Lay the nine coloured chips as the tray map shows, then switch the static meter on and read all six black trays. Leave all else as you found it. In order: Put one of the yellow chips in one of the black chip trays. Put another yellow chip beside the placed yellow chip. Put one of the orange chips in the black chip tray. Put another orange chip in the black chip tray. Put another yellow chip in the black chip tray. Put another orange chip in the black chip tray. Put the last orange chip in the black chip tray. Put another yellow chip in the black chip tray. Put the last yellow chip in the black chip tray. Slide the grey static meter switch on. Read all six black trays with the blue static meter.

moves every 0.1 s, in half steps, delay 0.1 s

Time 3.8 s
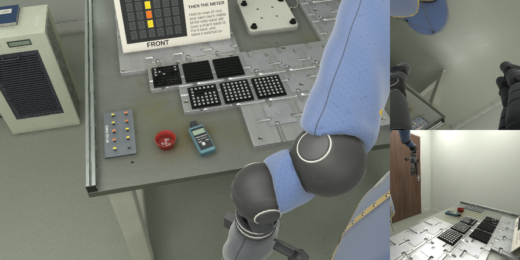C552 R516685314500600500442500418152t500408677i515590678m485590678e579578410

hold
R492504517503508503500
R482508541508518508500
R471514569514530512500
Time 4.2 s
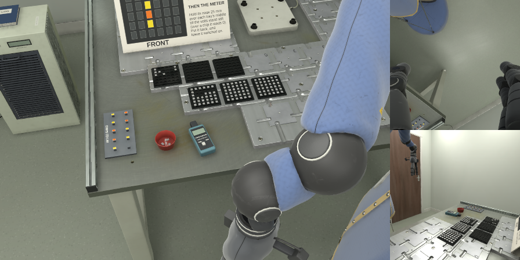C552 R515686317498600502439500421152t500408677i515590678m485590678e580578411

R462520589517538514500e516490500
R454524602520544517500e496502507
R450526609522548520500e482510506
R448528611524548520500
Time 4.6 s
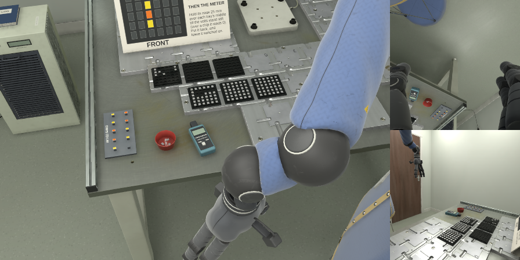C552 R506690336490598515419500441152t500408677i515590678m485590678e579578413

R451526607524546520500
R458522595522542518500
R463518582519536515500e490506473
R473514559514526512500e494504476
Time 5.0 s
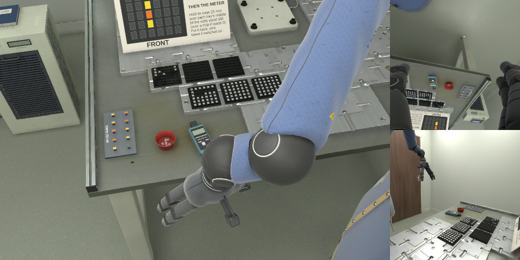C552 R495696359486594532405496470152t500408677i515590678m485590678e576580410

R483508537510516509500
R494502517507508506500
hold
hold
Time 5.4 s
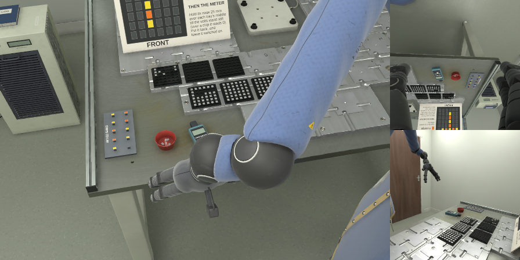C552 R492698366485591539402492480152t500408677i515590678m485590678e576580408

hold
R500498498
hold
R501496496
hold
